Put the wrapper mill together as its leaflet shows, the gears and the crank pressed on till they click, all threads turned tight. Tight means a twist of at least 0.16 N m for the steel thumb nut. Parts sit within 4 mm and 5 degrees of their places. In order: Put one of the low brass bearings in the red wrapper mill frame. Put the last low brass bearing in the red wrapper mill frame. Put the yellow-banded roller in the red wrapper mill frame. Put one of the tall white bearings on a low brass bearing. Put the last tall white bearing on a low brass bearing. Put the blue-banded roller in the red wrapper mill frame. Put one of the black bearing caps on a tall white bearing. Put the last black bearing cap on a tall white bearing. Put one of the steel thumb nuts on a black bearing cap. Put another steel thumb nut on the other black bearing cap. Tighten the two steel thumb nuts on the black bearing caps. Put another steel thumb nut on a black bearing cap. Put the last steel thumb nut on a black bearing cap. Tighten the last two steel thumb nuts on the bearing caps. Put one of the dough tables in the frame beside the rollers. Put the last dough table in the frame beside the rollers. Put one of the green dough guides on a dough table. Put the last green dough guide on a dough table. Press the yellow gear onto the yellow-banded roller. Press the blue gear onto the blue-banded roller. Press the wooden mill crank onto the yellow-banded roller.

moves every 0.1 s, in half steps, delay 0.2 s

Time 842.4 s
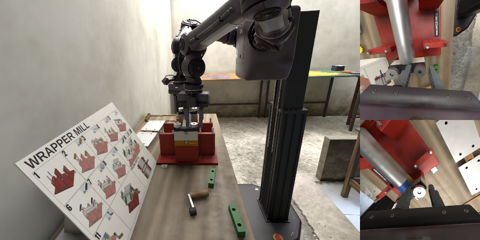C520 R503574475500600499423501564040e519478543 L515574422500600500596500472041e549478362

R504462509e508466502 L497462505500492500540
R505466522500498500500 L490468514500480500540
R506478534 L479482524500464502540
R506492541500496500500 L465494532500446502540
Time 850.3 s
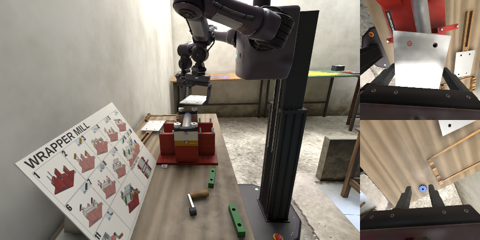C520 R512579555500600500412500547040e558480604 L524564481489599504408488536107e515468412

hold
L502498499
hold
B500500501
B500502510
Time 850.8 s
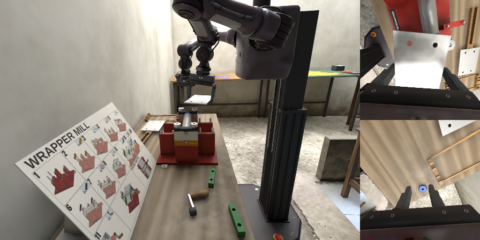C520 R512579555500600500412500547040e558480604 L526564481489599504408488537107e515468413

B501506526
B501510543
B501513555
B502514562
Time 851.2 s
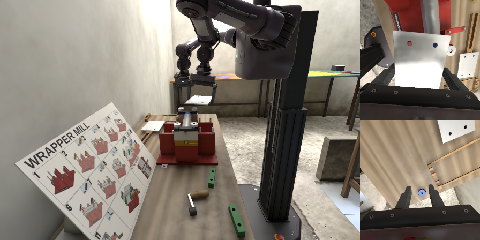C520 R504579543500600500408500539040e549480598 L526564471489599503405488528107e520468404

B502514562
B501512556
B501510543
B501506528
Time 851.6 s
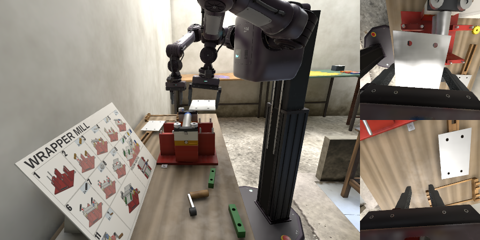C520 R495579520500600500403500523040e527480580 L528565452488599502401488512107e534468384

hold
hold
hold
hold
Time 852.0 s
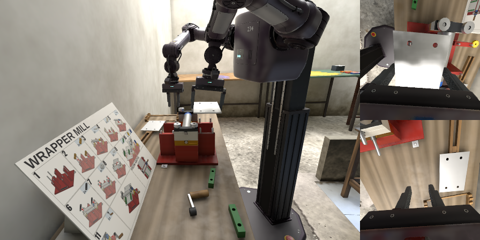C520 R493579513500600500402500518040e522480574 L529564447488599501401488507107e539468379

hold
hold
hold
hold
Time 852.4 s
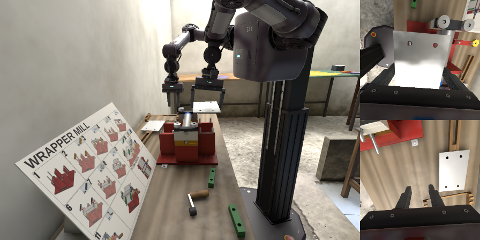C520 R493579513500600500402500518040e522480574 L529564447488599501401488508107e539468379

hold
R487506503500500498540 L502512499
R467514506499500498540 L503528497
R448522509499500496540 L501540494
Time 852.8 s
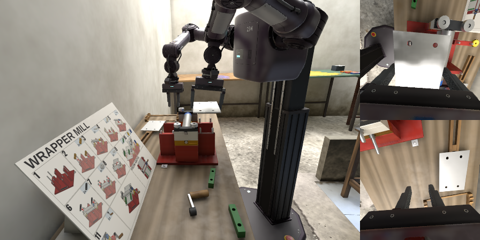C520 R492580514500600500402500518040e522480574 L529566447488599501401488508107e538469379

R433528512500498494540 L501542496
R424534516500498492540 L502536499
R419534516500500494540e463526458 L502524499
R422534515498500493532
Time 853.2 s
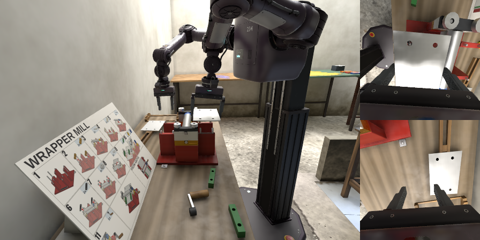C520 R477586517506600499402506518078e516482567 L529575447488599501401488507107e536475380

R428534515498500493500 L504500499
R446534511
R467534508500498498500
R487532503e486534476
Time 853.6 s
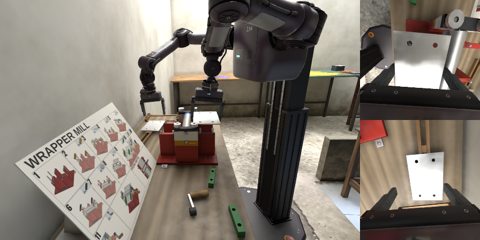C520 R460596520511599498402511517110e509488557 L529576447488599501401488508107e536476380

R500528500
R504516501
hold
hold
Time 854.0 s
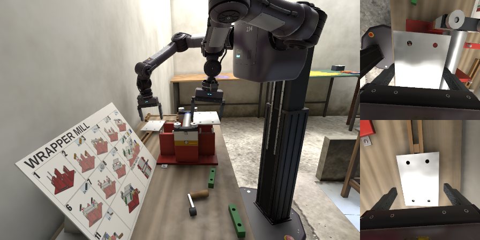C520 R459601520512599498402512517110e507493554 L529576447488599501401488508107e536476380

hold
hold
L502498500
hold
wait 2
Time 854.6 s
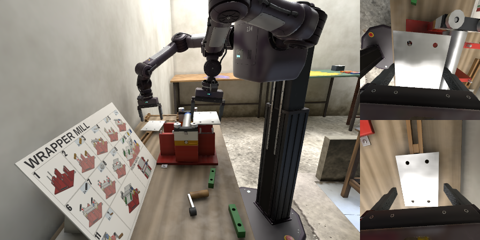C520 R459601520511599498402511517110e507493554 L529576447488599501401488508107e536476380

L502500499500500498500
L502506499
L500508498500500498500
L502508499
L502508499
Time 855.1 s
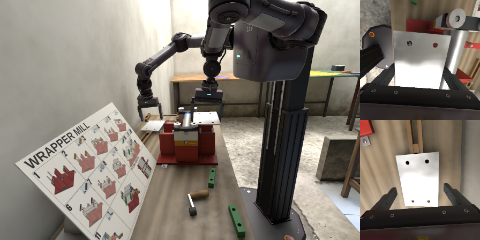C520 R459601520511599498402511517110e507493554 L529578447490599501401490508107e535477380

L502508499
L502508499
L502510499
L500510498
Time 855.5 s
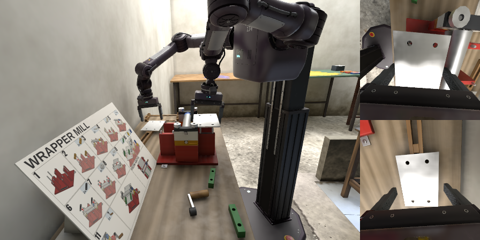C520 R459601520511599498402511517110e507493554 L529580447490599501401490508107e535479380

L500508498
L500508498
L502508499
L502508499
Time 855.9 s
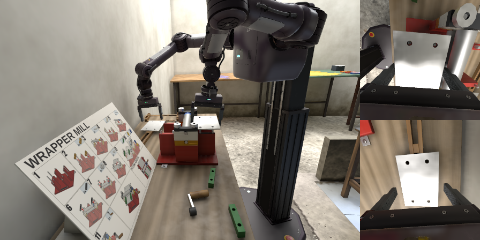C520 R459601520511599498402512517110e507493554 L529583447490599501401490508107e534480381

L502508499
L502508500
L502508500e497500503
L502510499
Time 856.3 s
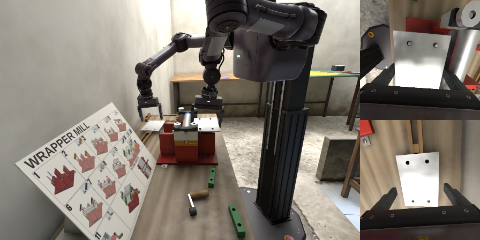C520 R459601520511599498402511517110e507493554 L529585447490599501401490507107e534482381

L502510499
L502508499500500500510
hold
R502498499
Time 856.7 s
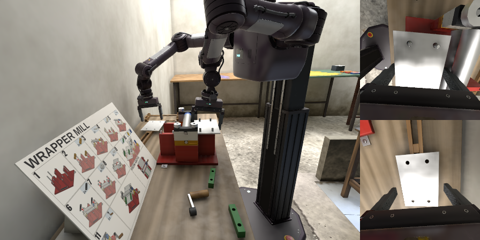C520 R459601520511599498402511517110e507493554 L529587447489599501401489508107e533482382

hold
L500500498500500500500
hold
hold
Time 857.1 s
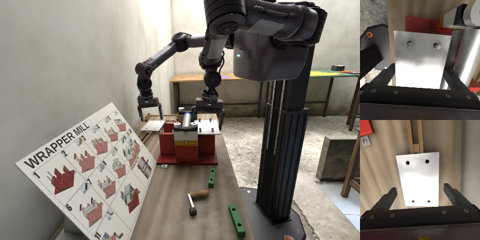C520 R459601520511599498402511517110e507493554 L529587447489599501401489508110e534483382

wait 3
R504506499
R506514500
R506518500500502500500
R504518499
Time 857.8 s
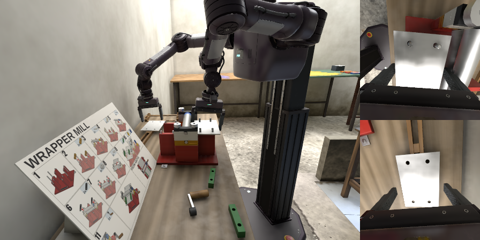C520 R460603520511599498402512517110e507494554 L529587447489599501401489508110e534483382

R507520498
R507518498
R504518499
R502518499
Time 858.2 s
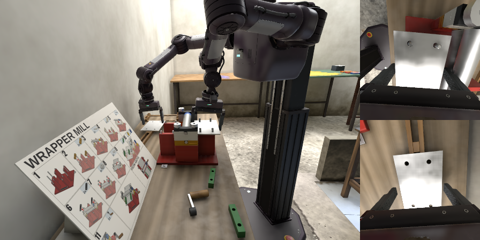C520 R460607520512599498402512517110e507497553 L529587447489599501401489508110e534483382

R502516499
R504514499
R504508499
hold
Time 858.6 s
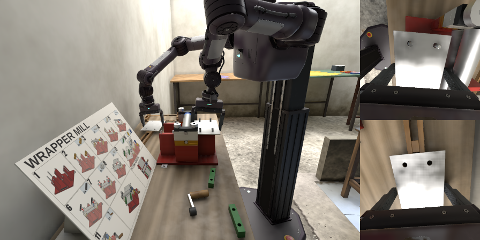C520 R461612520512599498402512517110e507499552 L529587447489599501401489508110e534483382

hold
R502498500500500502485
hold
R502498499500500500500
hold
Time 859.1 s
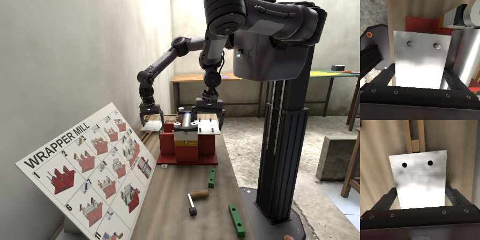C520 R461612521511599498402511517110e507499553 L529587447489599501401489508110e534483382

hold
hold
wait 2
R502476499
R504452493 L500496500
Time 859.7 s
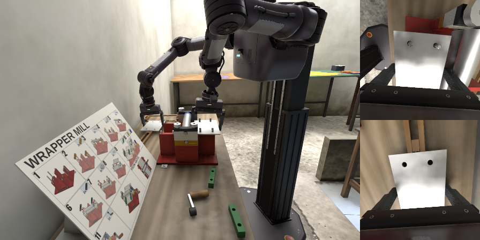C520 R461612520511599498402511517107e507499553 L529587447489599501401489508110e534483382

R511438474 L502478499
R521434452500498500500 L504458499
R530430431 L509446498
R536426414500496500500 L506442493500500500460
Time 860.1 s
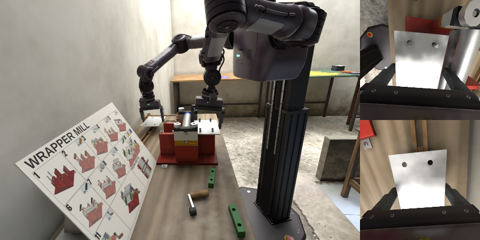C520 R463600515511599498402511517107e508493555 L529583447489599501401489508110e534480381

R540426409e488464468 L496448476500500500460
R538426407500496498500e484462457 L484458457500498498460
R538428407500496498500e484462448 L473466429
R538430407500496500500e487458447 L464472406499498498460
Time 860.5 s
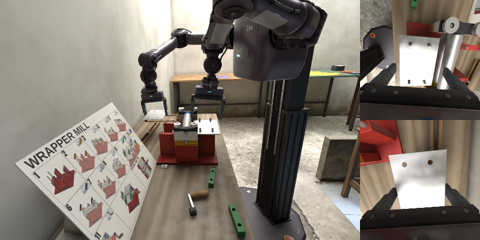C520 R472582493511599498402511514107e506486550 L527570440490599501401490507096e540473374

R537434412500496500500e490450442 L468480399499496496460
R537442421500496500500e493454438 L475488405501496496464
R530462438e495474449 L484496426500498498500
R523480452500498500500 L491500446498498500500
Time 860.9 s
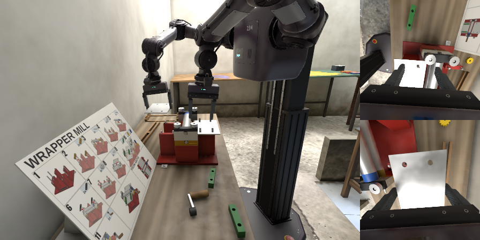C520 R479569474511599499401511511107e504475539 L520567419493600502400492505053e554471358

R520494456 L496508451498498500500
R522498448498498500500 L498518444499498498500
R531498429498496500500 L501532422499498498500e543516468
R535498418500496500500e499494425 L504540404499496498500
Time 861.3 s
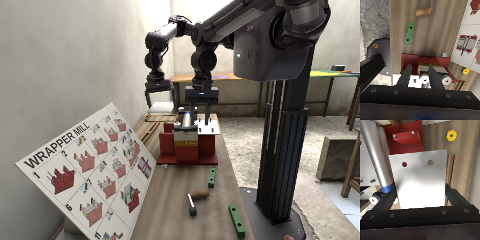C520 R484568463511599499401511510107e502475530 L519570406494600501400494504039e563474351

R530510431e502492428 L511540402500496498500
R520524456500498500500e500506451 L518538407500496498500
R510534484e499518473 L521538408499498498500e557538471
R502534500 L526540406499498498500e562542475
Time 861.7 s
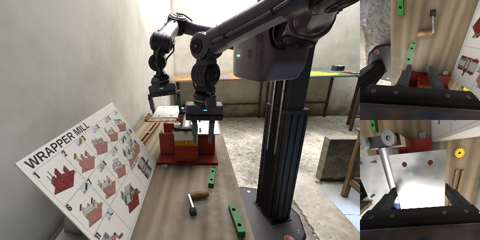C520 R489572449512599500401512508107e502475517 L521579384496600501400496501039e576479343

R500520506 L536542400499496498500e570544479
L543542397499496498500e568538484
L548540401499496498500e563530489
L548536409499498498500e549524494
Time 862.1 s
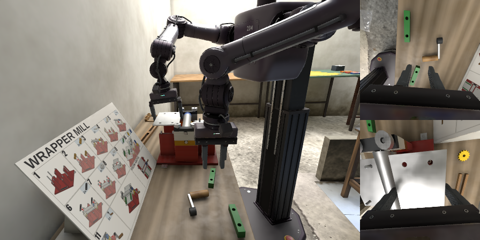C520 R489576450512599500401512508107e502477516 L528588364498600501400498499039e592488338

L541536428499498498500
L529534450499498498500
R499498504 L515534475
L506534493
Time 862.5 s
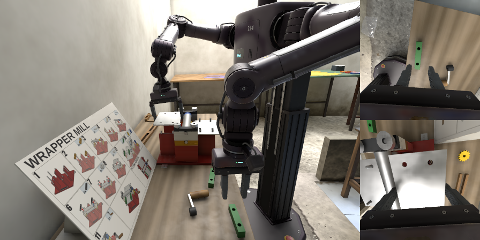C520 R489576449512599500401512508107e502477516 L537598347501600501400501497039e601492338

L501520502
hold
hold
hold
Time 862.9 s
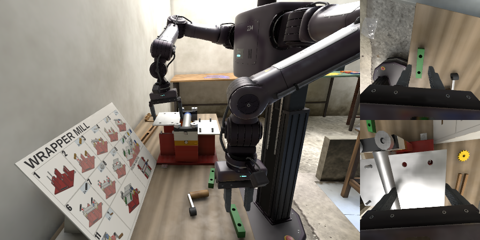C520 R489576450512599500401512508107e502477516 L537602346501600500400501497039e600493338

hold
hold
R501498504
L501496504
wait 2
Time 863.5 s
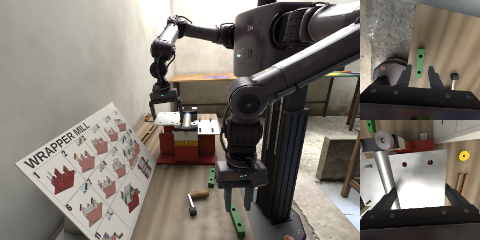C520 R489576450512599500401512508107e502477516 L537601347500600500400500497039e600493338

hold
R501500504
R503504505498500501500
R503506505
R503508505
R503508503
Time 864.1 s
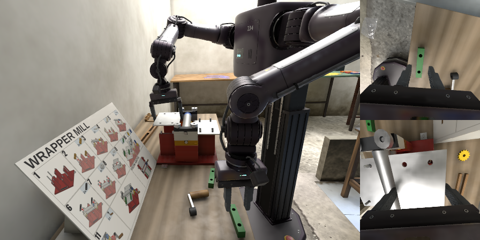C520 R489577450511599499401511508107e502478517 L537601347500600500400500497039e600493338

R501508502
R501508502
R503510503
R503510503 L503498503
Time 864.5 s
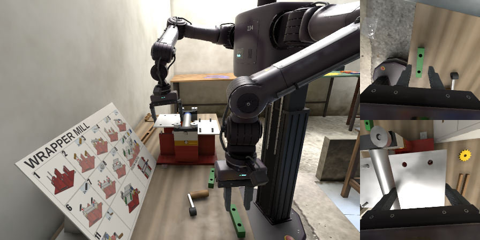C520 R489579450511599499401511508107e501479516 L537601347500600500400500497039e600493338

R503510503
R504508501
R504508501 L501498502
R503508503
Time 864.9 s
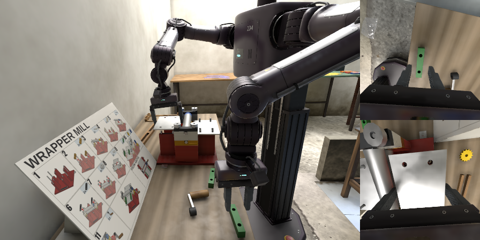C520 R489582450511599499401511508107e501481516 L537601347500600500400500497039e600493338

R501508502
R501508502
R501508502
R501508502
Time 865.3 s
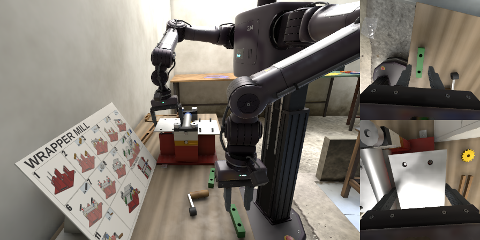C520 R489584450511599499401511508107e501482515 L537601347500600500400501497039e600493338

R501508502
R501508502500500500510
hold
hold
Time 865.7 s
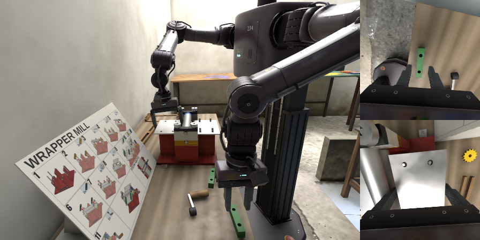C520 R489587450511599499401511508107e501484515 L537601347500600500400500497039e600493338

hold
hold
hold
L503512503
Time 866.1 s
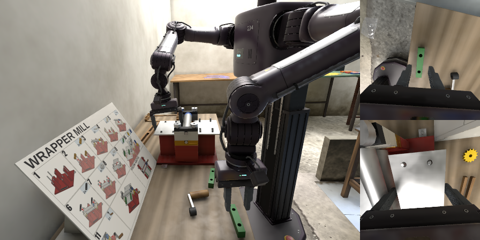C520 R489587450511599499401512508110e501484515 L537601347501600500400501497039e600493338

L503528505500500502500
L501538502
L501538502
L501530502e485514502
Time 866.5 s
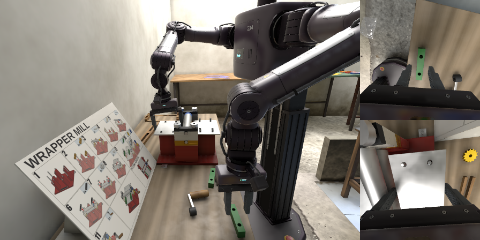C520 R489587450511599499401511508110e501484515 L537607347500600500400500497039e597494338

L501520502e489514501
L501510502e489508501
Le496506501
hold
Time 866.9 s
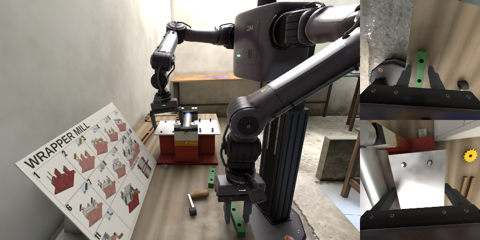C520 R489587450511599499401512508110e501484515 L537613347500600500400500497039e595497338

L504498501498500500469
hold
hold
hold
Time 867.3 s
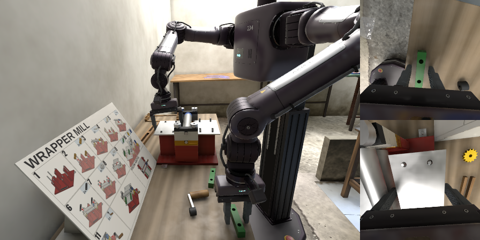C520 R489587450511599499401511508110e501483515 L537613347500600499400500497039e596497338

hold
hold
L501498502
hold
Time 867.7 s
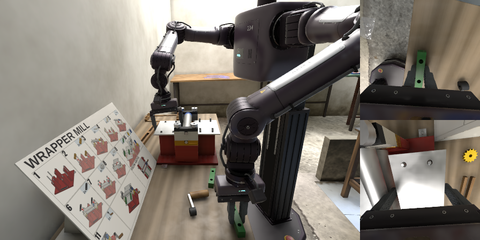C520 R489587450511599499401512508110e501483515 L537613347500600499400500497017e596497338

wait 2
R501478502 L501476502
R500458502 L502454507500502500500
R499446504 L499448527500510500500
R500444508 L500452549500520500500
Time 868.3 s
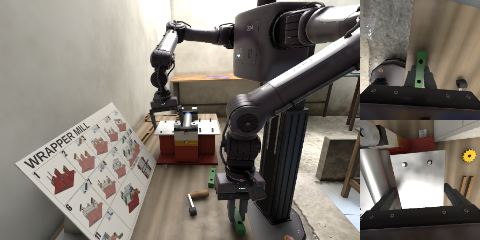C520 R489583450511599499401511508110e501481516 L537608347500600500400500498017e598496338

R500450523500502502500e505470522 L497450576500530500500
R501458544e507466539 L494446596500538500500
R505466576501506502500 L493442606500542500500
R508474597501508504500 L495442608500544498500e448484503
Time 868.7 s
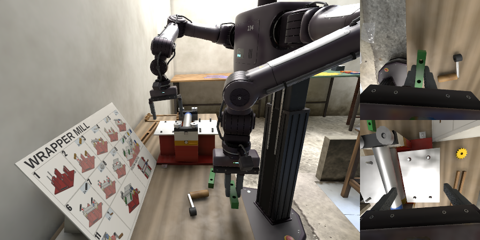C520 R489571457510599499401510509110e502474522 L536595366499600500403499524017e598494338

R509482603501508504500 L497442609500546498500
R507490601501508504500 L497444609500546500500
R508500599503508505500 L495444608502544500500
R509508601503508505500 L495444608502544499500e405452531
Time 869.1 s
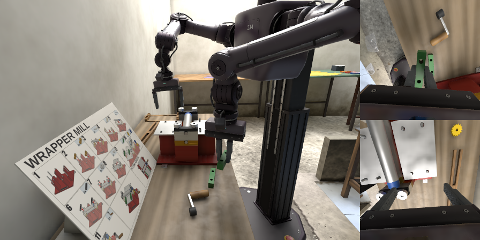C520 R490568479506600499401506516110e506471543 L535583390499600500417500556017e586491339

R508522605500508506500 L495444608500544498500e395424547
R507534609500508506500e545520584 L495442606500544500500e402422560
R508538605501506504500e543520573 L498448597500540500500e420434562
R508534591501506504500 L498458582500534500500e436450556
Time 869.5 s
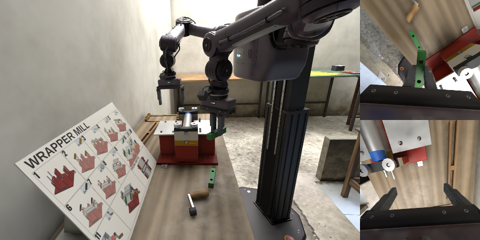C520 R491573500502600499402502521110e515474564 L533572410500600500437500578017e565477349

R506526564501506502500 L499474560500526498500
R505514538501504502500 L499488543502518499500
R504506517 L497498543502518500500
L498506555502524500500
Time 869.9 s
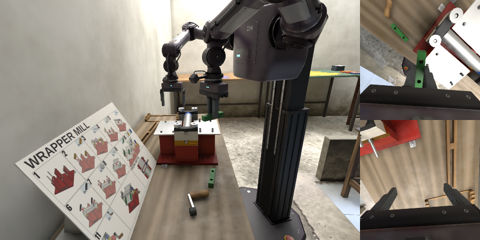C520 R492579516500600499403500525110e523479575 L532565426500600500456500590017e553470359

L498512580502534500500
L495514600500542500500
L495516608500544500500e435500609
L496516604501542502500
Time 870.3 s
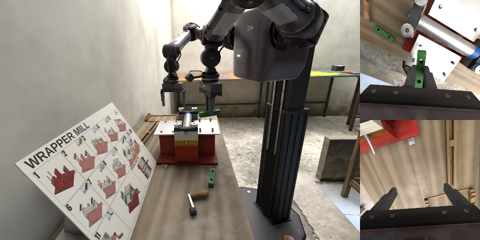C520 R492579516500600500403500525110e524479575 L531568445501600500483500599017e540471375

L499516582501536502500
L500516556502526500500
L501522527502512500500
L502528507502504500500
